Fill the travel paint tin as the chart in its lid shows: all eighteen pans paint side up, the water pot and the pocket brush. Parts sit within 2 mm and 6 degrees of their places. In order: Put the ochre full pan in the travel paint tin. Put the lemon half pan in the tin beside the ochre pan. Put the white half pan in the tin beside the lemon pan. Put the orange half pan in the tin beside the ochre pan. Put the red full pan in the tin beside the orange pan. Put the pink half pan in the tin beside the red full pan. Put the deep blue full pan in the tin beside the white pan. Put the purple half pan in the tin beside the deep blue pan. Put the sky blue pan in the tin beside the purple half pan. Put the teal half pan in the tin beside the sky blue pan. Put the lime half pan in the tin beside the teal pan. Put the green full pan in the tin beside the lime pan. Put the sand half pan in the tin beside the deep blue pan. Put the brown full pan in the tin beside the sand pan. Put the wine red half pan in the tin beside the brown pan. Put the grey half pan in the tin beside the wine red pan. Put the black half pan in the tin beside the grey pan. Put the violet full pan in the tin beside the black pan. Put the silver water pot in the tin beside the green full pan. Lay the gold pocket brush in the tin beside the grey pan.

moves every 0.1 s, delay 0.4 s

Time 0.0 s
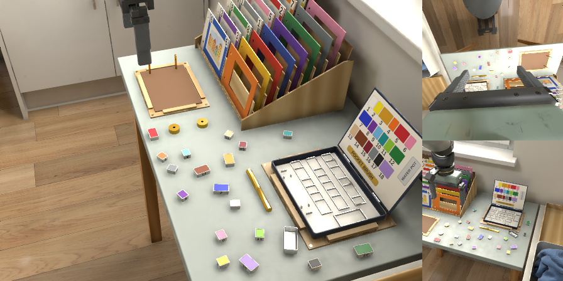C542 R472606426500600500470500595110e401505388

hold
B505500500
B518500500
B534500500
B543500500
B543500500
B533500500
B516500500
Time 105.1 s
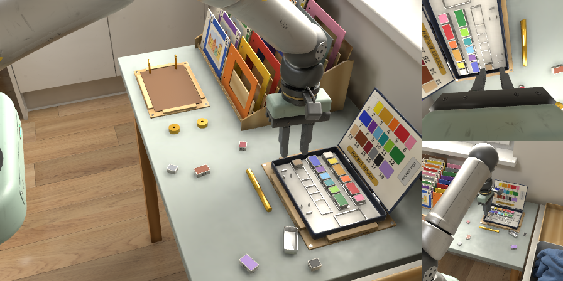C542 R541670428501599489401500487031e484554393

R475500498501518500500
R475500498502517500500
R475500498502518500500
R475500499501518500500
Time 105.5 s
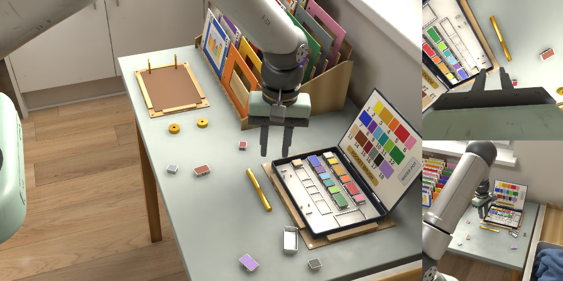C542 R530670427499600492401500515031e480547393

R475500499501518500500
R475500498502518500500
R475500498501517499500
R475499498501517499500
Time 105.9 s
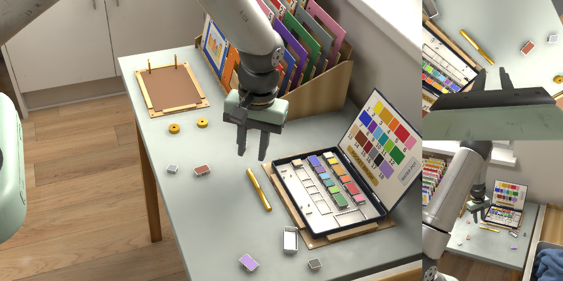C542 R519670427498600494409500541031e475541395

R476500498501518499500
R477500498501518499500
R480502499501518499500
R484505499501518499500
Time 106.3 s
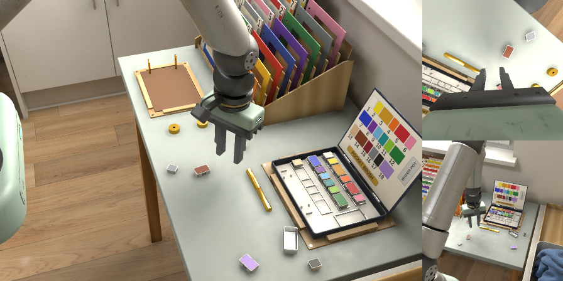C542 R506670426498600498425500567031e470535398

R489507499501515499500
R493508500501512500500
R496507500501508500500
R498505500500504500500
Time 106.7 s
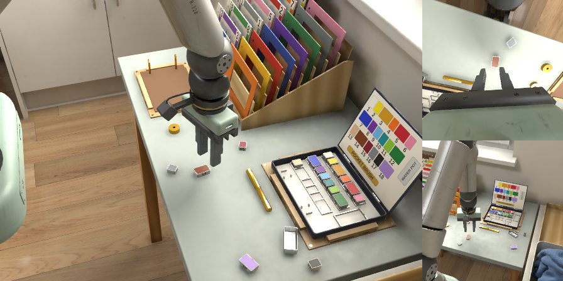C542 R499671425500600499444500583031e466532402

R500502500
R501501500
hold
hold
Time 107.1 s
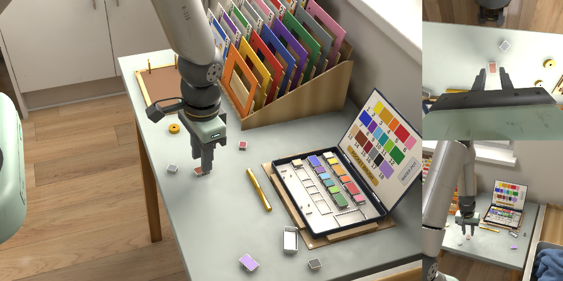C542 R497674425500600500455500589031e467533404

R500506500
R500511499
R500511499
R500508499
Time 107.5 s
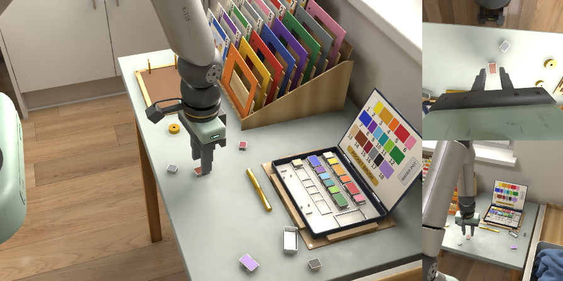C542 R497674425500600500455500589031e467533404

R500505500
R500503500
hold
hold
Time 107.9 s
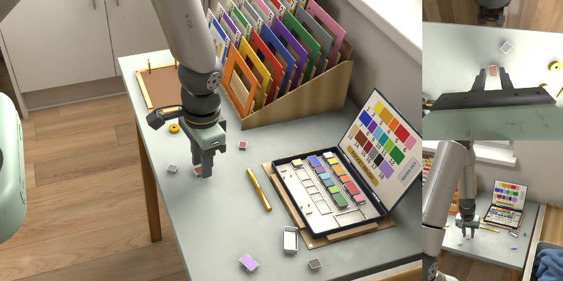C542 R497678425500600500455500589031e469536405

R500500500500501500486
hold
R500500501500500500500
hold
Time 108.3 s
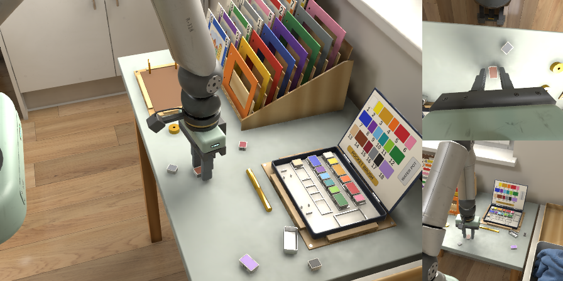C542 R497679425500600500455500589030e469536406

R500500500
hold
hold
hold
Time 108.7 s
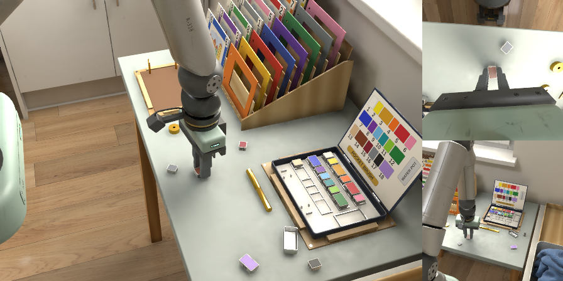C542 R497679425500600500456500590019e469536406

R500493500500499500500
R501486500500496500500
R504481500500490500500
R509480499500486500500
R516485499500483500500
R522492499500482500500
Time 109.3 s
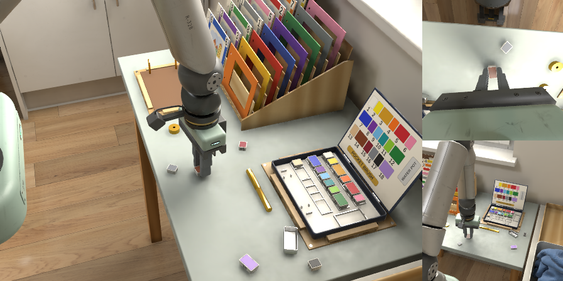C542 R497676425500600500453500588019e468534405

R526497498500481500500
R527499498500482500500
R528500498500482500500
R529500499500482500500
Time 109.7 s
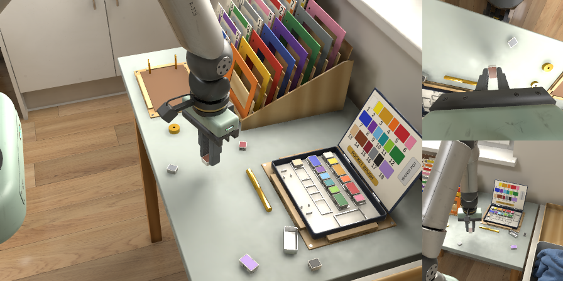C542 R504670424500600500433500574019e468532398

R528500498500482500500e513515484
R528500498500482499500
R528500498500482499500
R528500499500482500500
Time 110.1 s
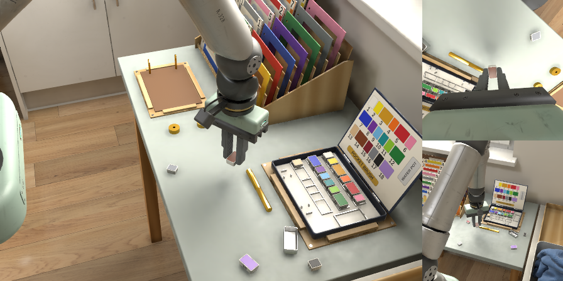C542 R516669424500600500415500553019e473538392

R528501499500482500500
R529501498500482500500
R528500498500482500500
R527500498501482500500
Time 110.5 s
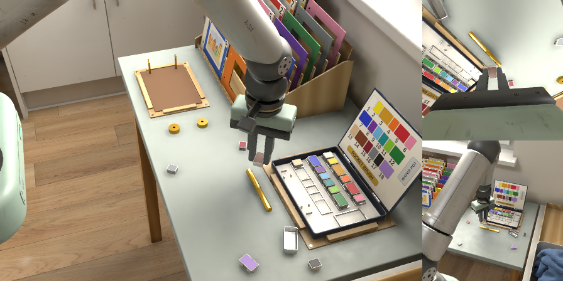C542 R530669423500600500403500524019e479545386

R523500499500481499500
R519501499500482499500
R513504500500483500500
R508508499500485500500
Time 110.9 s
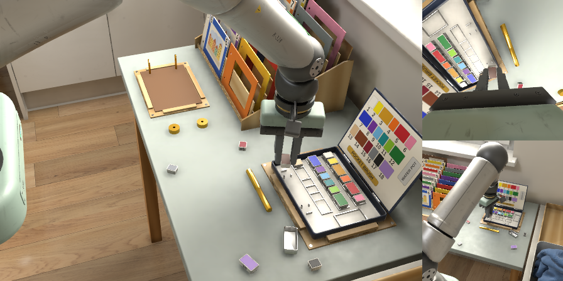C542 R541670422499600500400499500019e483553382

R504509500500490499500
R501507500500495499500
R500505501
R500504500
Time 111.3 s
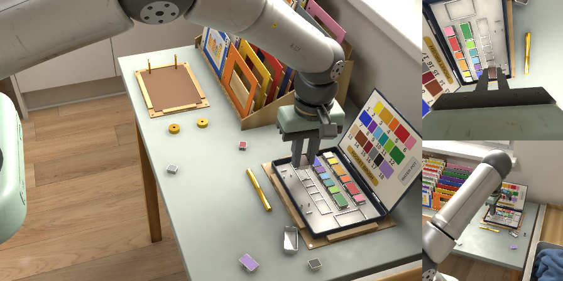C542 R547671422500600500403500474019e486559381

hold
R500500500
hold
hold
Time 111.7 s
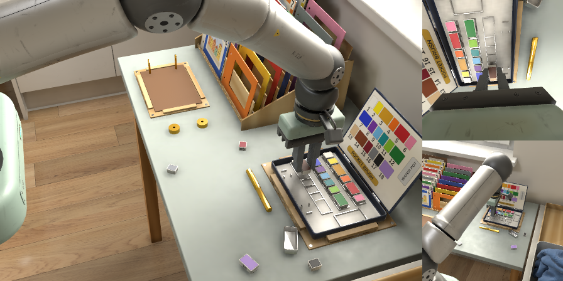C542 R547674422500600500405500469019e487561381

R500503500500500501500
R500506500
R500508500
R500507500
hold
R500502500
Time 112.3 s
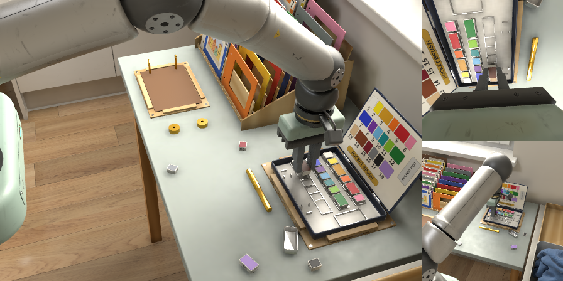C542 R547675422500600500405499470019e488562381

hold
hold
R500500500500500500504
hold
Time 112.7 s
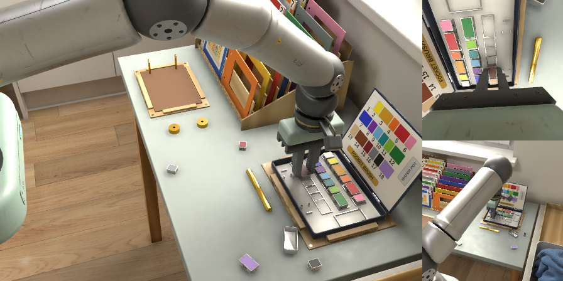C542 R547677422500600500405500470019e488563381

hold
hold
R500499500
R500494500
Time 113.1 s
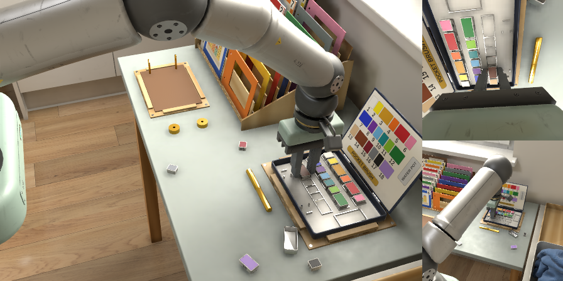C542 R547677422500600500405500470023e488564381

R499488500500499500500
R497484501500495500500
R495483504500490500508
R491489508500486500500
R487497510500484500500
R484500512500483500500
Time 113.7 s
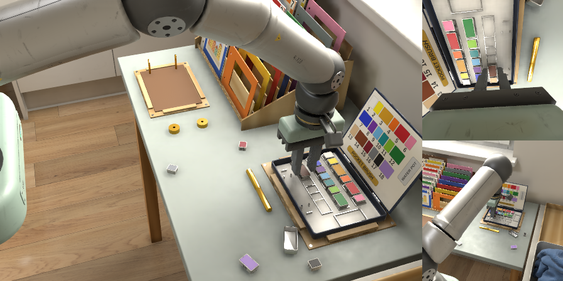C542 R547674422500600500405500468023e487560381

R481500514500483500500e498496498
R480500515500483500500e498496499
R481500515500483500500
R481500516500483500500
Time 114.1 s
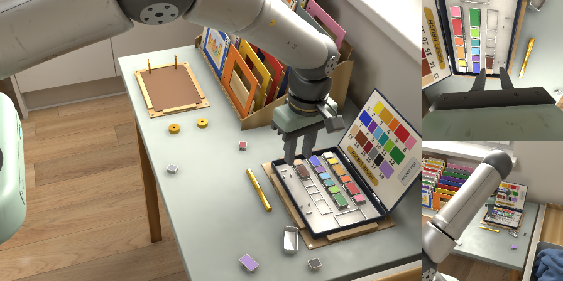C542 R542670426500600500414500449031e485557381

R480500515500483500500
R481500514500483500500
R481500515500483501500
R481500515500483501500
